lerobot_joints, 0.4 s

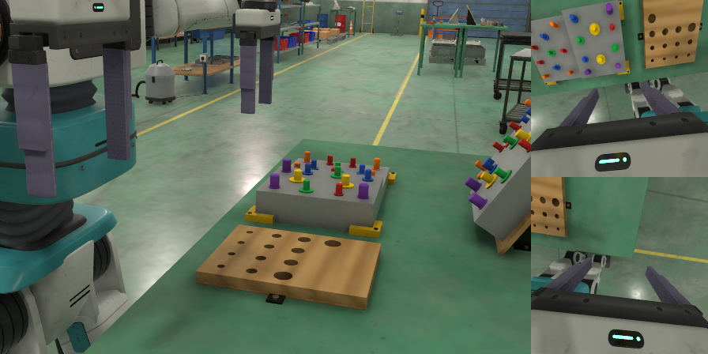R joints 117 78 -86 132 115 -108 58, 289 -309 244, 0 0 -100, 0 -100 0, 128. L joints 93 65 -66 134 -70 108 -108, 303 249 220, 0 0 -100, 0 -100 0, 101. Torso joints 390. Base. Camera 618 -824 413, -25 92 -29, 96 27 3
{"right_j1.pos": 116.9, "right_j2.pos": 77.9, "right_j3.pos": -86.4, "right_j4.pos": 132.1, "right_j5.pos": 115.1, "right_j6.pos": -107.8, "right_j7.pos": 58.3, "right_grip.pos": 100, "left_j1.pos": 92.8, "left_j2.pos": 64.6, "left_j3.pos": -66.0, "left_j4.pos": 133.6, "left_j5.pos": -70.3, "left_j6.pos": 108.0, "left_j7.pos": -107.6, "left_grip.pos": 79, "t1.pos": 389.5, "forward.pos": 0.0, "left.pos": 0.0, "turn_left.pos": 0.0}

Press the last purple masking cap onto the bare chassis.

{"right_j1.pos": 116.9, "right_j2.pos": 78.0, "right_j3.pos": -86.4, "right_j4.pos": 132.0, "right_j5.pos": 115.0, "right_j6.pos": -107.8, "right_j7.pos": 58.3, "right_grip.pos": 100, "left_j1.pos": 92.8, "left_j2.pos": 64.6, "left_j3.pos": -65.8, "left_j4.pos": 133.6, "left_j5.pos": -70.1, "left_j6.pos": 108.0, "left_j7.pos": -107.7, "left_grip.pos": 96, "t1.pos": 389.5, "forward.pos": 0.0, "left.pos": 0.0, "turn_left.pos": 0.0}
